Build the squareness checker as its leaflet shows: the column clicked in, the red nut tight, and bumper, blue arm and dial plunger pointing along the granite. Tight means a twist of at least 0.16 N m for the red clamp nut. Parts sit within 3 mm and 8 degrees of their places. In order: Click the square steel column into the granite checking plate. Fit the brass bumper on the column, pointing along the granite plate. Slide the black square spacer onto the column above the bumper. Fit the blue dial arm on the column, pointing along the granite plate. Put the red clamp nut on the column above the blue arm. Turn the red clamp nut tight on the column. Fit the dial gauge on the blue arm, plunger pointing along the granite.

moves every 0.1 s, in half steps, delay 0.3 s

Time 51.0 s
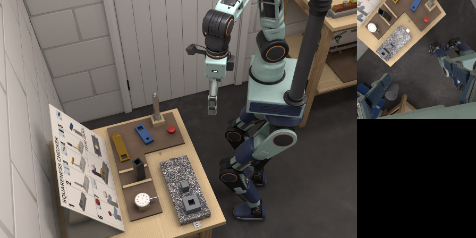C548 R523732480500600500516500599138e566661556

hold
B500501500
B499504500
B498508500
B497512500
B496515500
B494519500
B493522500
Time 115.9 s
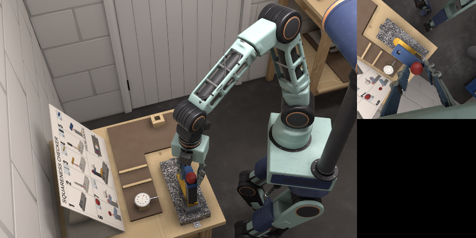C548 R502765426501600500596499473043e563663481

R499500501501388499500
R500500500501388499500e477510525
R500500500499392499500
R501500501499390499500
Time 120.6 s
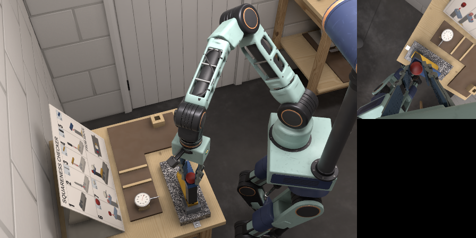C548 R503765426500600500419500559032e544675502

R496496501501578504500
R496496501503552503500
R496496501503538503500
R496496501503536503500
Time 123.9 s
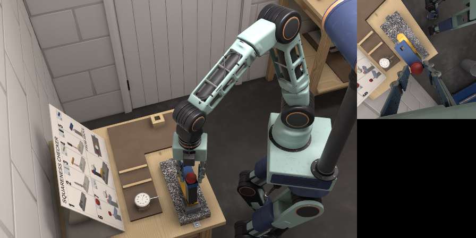C548 R502765426501600500600499502043e563663481

R500500500500390500500e481508524
R500500500500390500500
R499500501501390499500
R500500500501390499500e466518534
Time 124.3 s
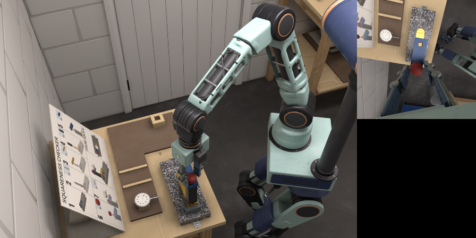C548 R502765426500600501565499576043e560665485

R500502500500390497500
R500502500499390499500
R500500500500390500500e459530541
R500500500501390499500
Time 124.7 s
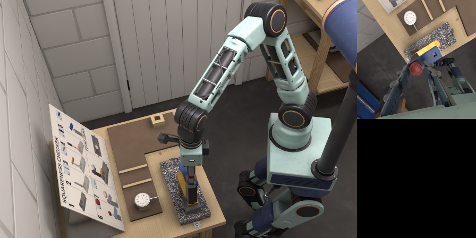C548 R502765426499600501478499598043e552669494

R500502500501392499500
R500502500501392499500e453542535
R500500500500390500500
R499502499500390500500e450552529
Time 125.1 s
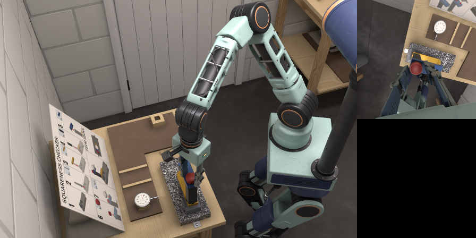C548 R502765426499600500413499549043e543676502

R501502499501392499500
R501502499501388499500
R500500500501390499500e455554517
R500500500501390499500
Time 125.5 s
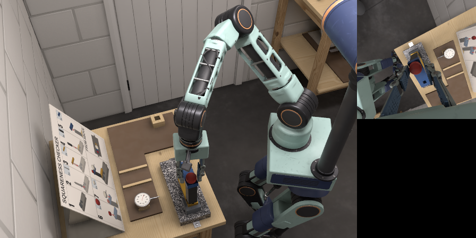C548 R502765426499600499405499468043e533687509

R499502499501392499500
R501502499500408500500e469544505
R500500500500450500500
hold
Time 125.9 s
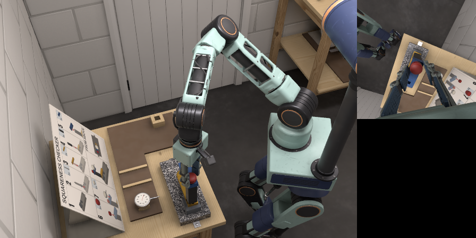C548 R502765426500600499451499413043e525695512

hold
R500500500500500500460
R500500500500500500460
R500500500500500500460
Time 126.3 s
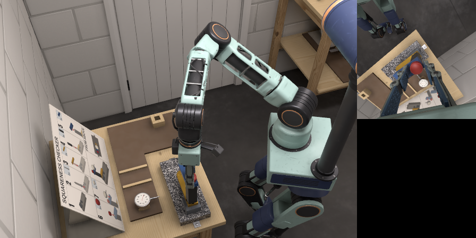C548 R502765426500600499492499400043e521701512

R500500500500500500465
hold
hold
hold
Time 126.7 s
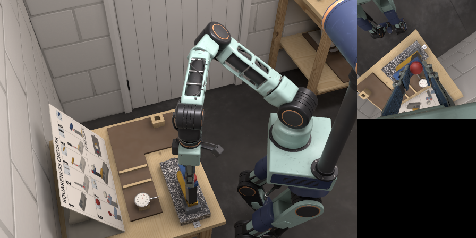C548 R502765426500600499492499400033e521701512

hold
R500500500500546500500
R500500500500594500500
R500500500500608500500e537452492
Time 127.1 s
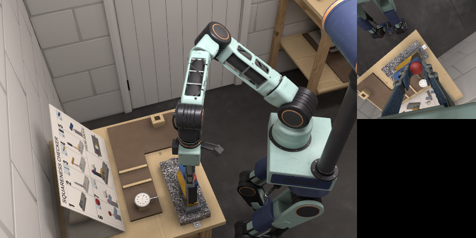C548 R502765426500600499492499400032e521701512

R500500500499608501500
R500500500500610503500e541450485
R499500499500610503500
R499500499500610503500
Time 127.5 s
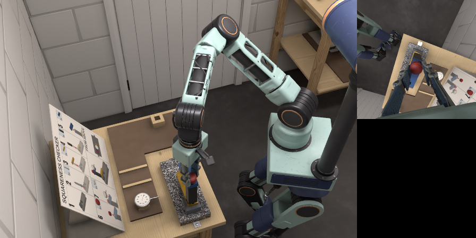C548 R502765426500600499433500426032e527693511

R499498499500608503500e548450472
R499498499500610503500
R499498499500610503500e548454463
R497498497501612504500
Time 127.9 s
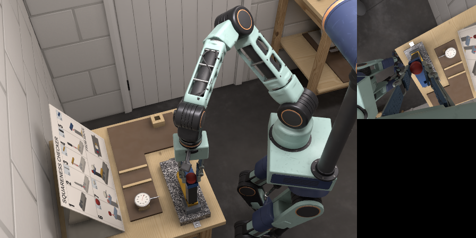C548 R502765426500600500401500511032e539680505

R496498499501610504500e548462458
R496498499501610504500
R496496499503610503500
R496496501503612503500e537478461
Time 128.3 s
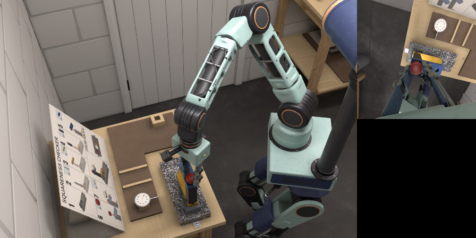C548 R503765426500600500442501581032e548671497

R496496501503604503500
R496496501503578503500
R496496501503550503500
R496496501504538501500
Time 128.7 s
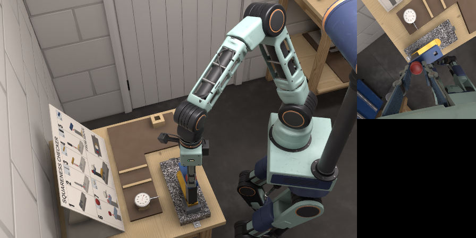C548 R503765426501600499520500598032e556666489

R496496501504536501500
R496496501503536500500
R496496504503540500500
R497496503503566500500e506496489
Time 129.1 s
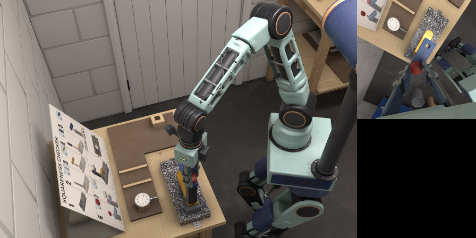C548 R503765426500600500552500585032e559665486

R497496503503594500500
R497496503503608500500
R497494503503610500500
R499494504501610501500
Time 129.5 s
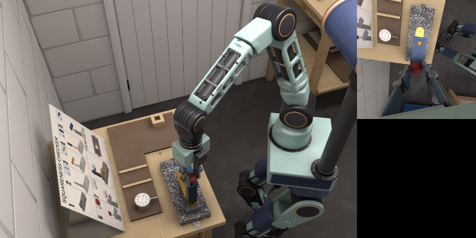C548 R503765426501600500581500559032e560664484

R499494504501600501500e507498493
R499494504501562499500
R499494504501522499500
hold
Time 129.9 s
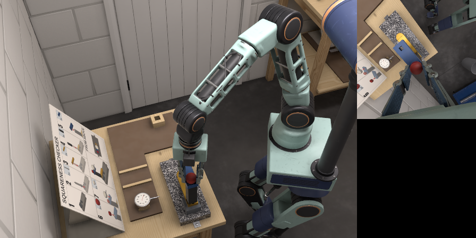C548 R502765426501600500596499472032e564663480

hold
R501500501500500500500
hold
hold
hold
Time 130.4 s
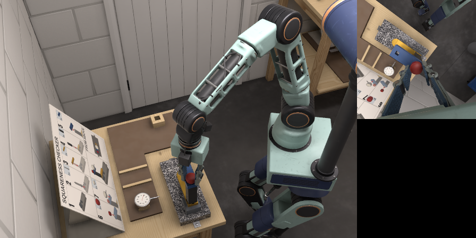C548 R502765426501600500593499462032e563663480

R501500501500498500511
hold
hold
R500500500
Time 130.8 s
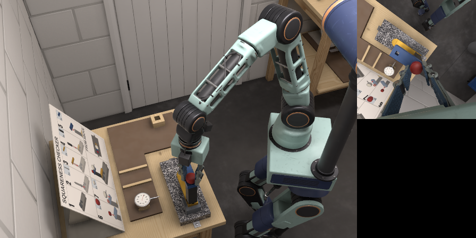C548 R502765426501600499593499462032e563663480

hold
hold
R499498501501498499500
R499498501501462499500
R499500501500418500500
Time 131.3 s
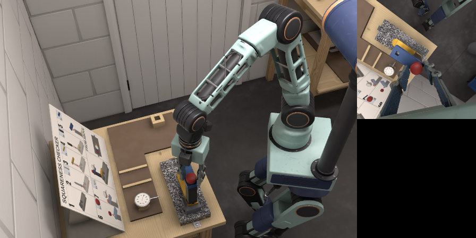C548 R502765426501600499593499462043e564663480

R501500501500394500500
R500500500500392500500e486506517
R500500500500390500500
R500500500501392499500
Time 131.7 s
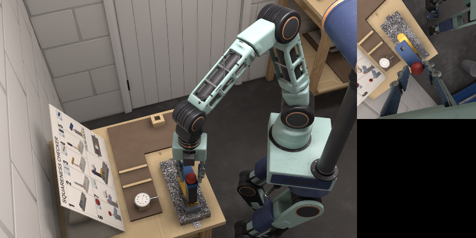C548 R502765426501600500599499512043e562664482

R501500499501392499500e477508523
R499502499500390500500
R499502501500390500500e476512530
R500500500501388499500
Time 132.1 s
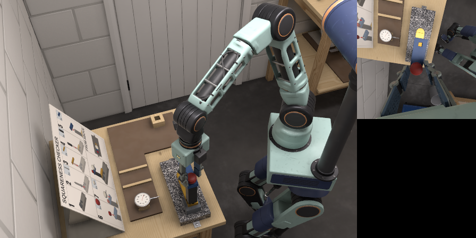C548 R502765426500600501557499582043e558665486

R500500500501392499500e466520537
R500502500500392497500
R501502501500390497500
R500500500500392500500e457532539
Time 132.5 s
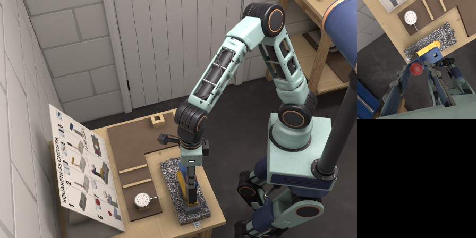C548 R502765426499600501477499597043e552668493

R500500500500390500500
R500502500501392499500
R500502500501390499500e450548532
R500502500501392499500
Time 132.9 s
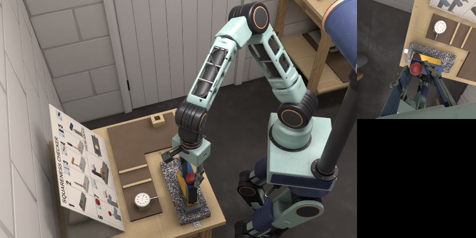C548 R502765426499600500413499549043e543675502

R499502501501392499500
R501500499500388500500e453554524
R501500499499392499500
R500502500501390499500
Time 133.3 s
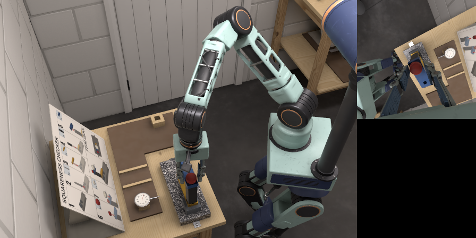C548 R502765426499600500403499478043e536683507

R499502499501390499500e460552505
R501500499501396499500
R500500500500430500500
R500500500500472500500
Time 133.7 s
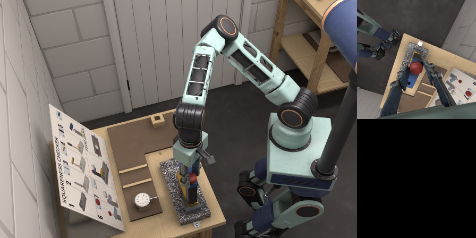C548 R502765426500600499461499408043e524697512

hold
R500500500500500500460
R500500500500500500460
R500500500500502500460
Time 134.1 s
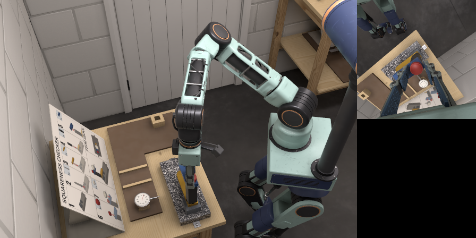C548 R502765426500600499492499400043e521701512

R500500500500502500466e496506499
hold
hold
hold
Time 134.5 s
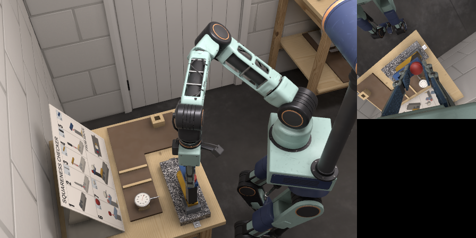C548 R502765426500600499492499400032e521702512

hold
R500500500500542500500
R500500500500586500500
R500500500500602500500e534452495
R500500500500602503500
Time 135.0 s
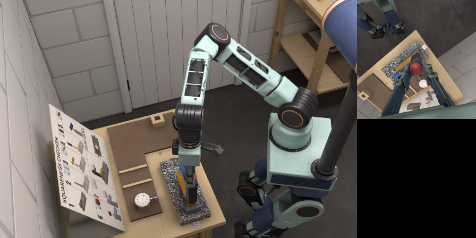C548 R502765426500600499488499401032e522700512

R500500500500602503500e537452486
R499500499500604503500
R499500499499600501500
R499500499500602503500e543454478
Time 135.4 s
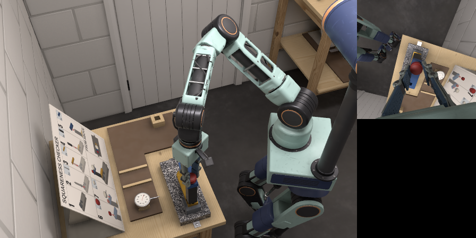C548 R502765426500600499422499437032e530689510

R497498500500602503500
R497498500500600503500
R497498500500602503500e545458466
R497498500500602503500
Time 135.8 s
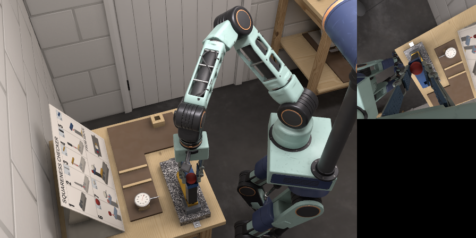C548 R502765426500600500400500510032e539680505

R497498500501602504500
R497498500503600503500e541470462
R497498500503602503500
R496496501503602503500e534478463
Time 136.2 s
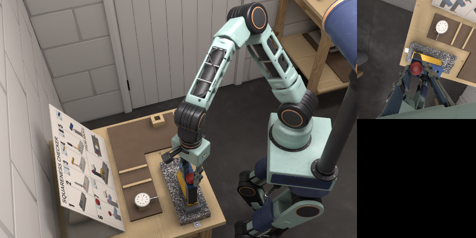C548 R503766426500600500429500570032e546673499

R496496501503604503500
R496496501503602503500
R496496501503602503500e524488470
R497496503503602503500
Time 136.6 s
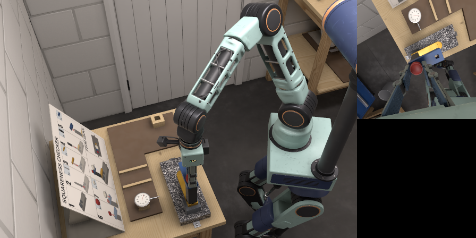C548 R503766426501600500508500600032e555667490

R497496503504604501500
R497496503503600500500
R497496503503602500500
R497496503503600500500e507498487
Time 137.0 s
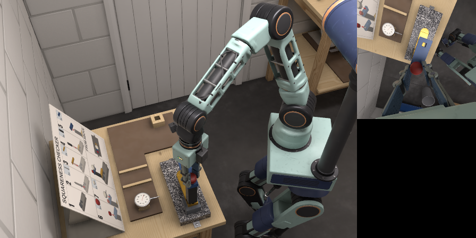C548 R502766426501600500576500565032e560664484

R497494503503586500500
R500494503503568500500
R500494503500552500500
R500494503500536500500
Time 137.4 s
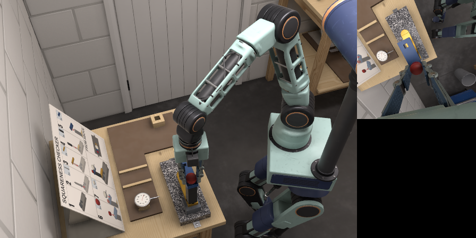C548 R502766426501600500600499503032e562664481

R500494503501520499500
hold
hold
R500494503500512500500
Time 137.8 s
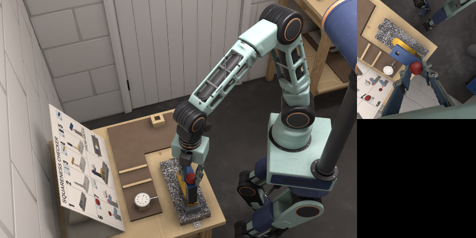C548 R502766426501600500593499463032e564663480

R500494503500528500500
R500494503501534499500
R500494503500532500500
R499494501500528500500
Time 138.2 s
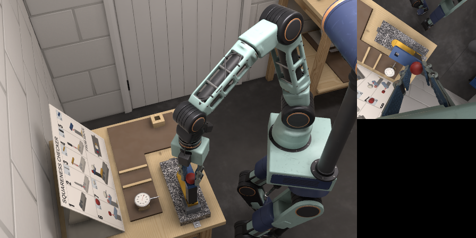C548 R502766426501600499590499457032e564663480

R500496500500526500500e507498487
R500494500500524500500e519494473
R500500500500500500500e499500501
hold
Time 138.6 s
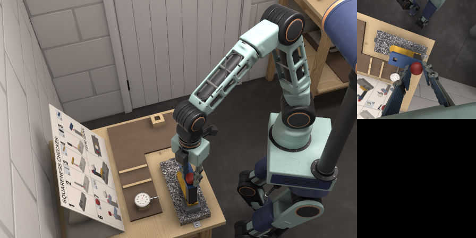C548 R502766426501600499576499436032e565663478

hold
hold
hold
R500500500500496500511
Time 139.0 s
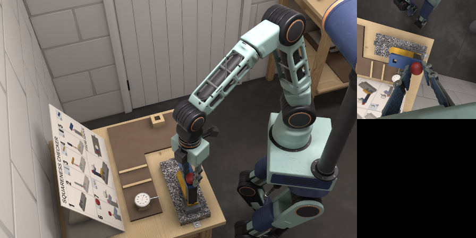C548 R502766426501600500574499433031e565663478

hold
hold
hold
hold
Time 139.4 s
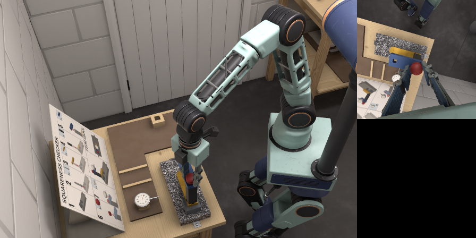C548 R502766426501600500575499434040e565663478

R500500500500482500500
R500500500500458500500
R500500500500444500500
R500500500500442500500
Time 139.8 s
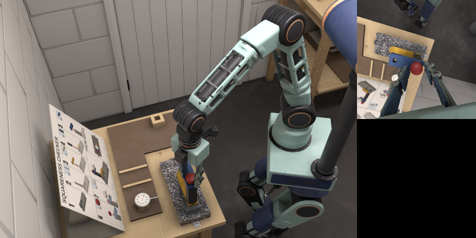C548 R502766426501600499577499436043e565663478

R500500500500458500500
R500500500500482500500
hold
R500500500500500500460
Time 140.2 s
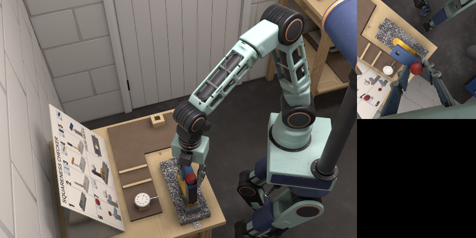C548 R502766426501600500596499471043e564663479

R500500500500502500460
R500500500500502500460
R500500500500500500463
hold
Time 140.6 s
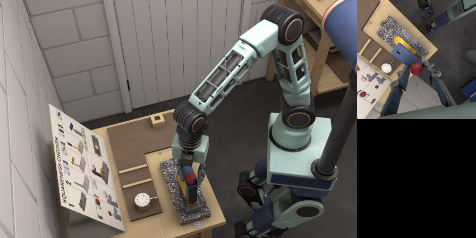C548 R502766426501600500597499475041e564663479

hold
hold
hold
R500500500500512500500
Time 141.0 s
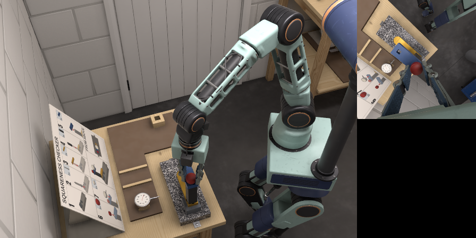C548 R502766426501600500597499474032e564663479

R500500500500522500500
hold
R500500500500492500500
hold
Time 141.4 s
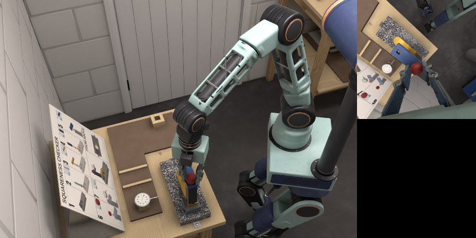C548 R502766426501600500595499469032e564663479

hold
hold
hold
R500500500500512500500
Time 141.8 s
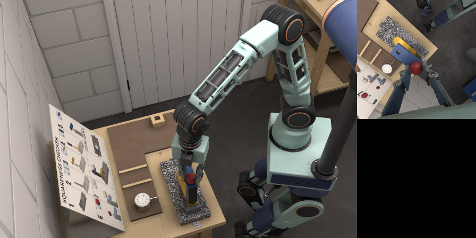C548 R502766426501600500596499472032e564663479

R500500500500522500500
R500500500500516500500
hold
R500500500500500500500
hold
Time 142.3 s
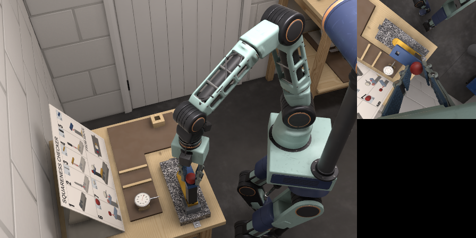C548 R502766426501600500593499464032e565663478

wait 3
R500500500500512500500
R500500500500522500500
R500500500500518500500
R500500500500494500500
hold
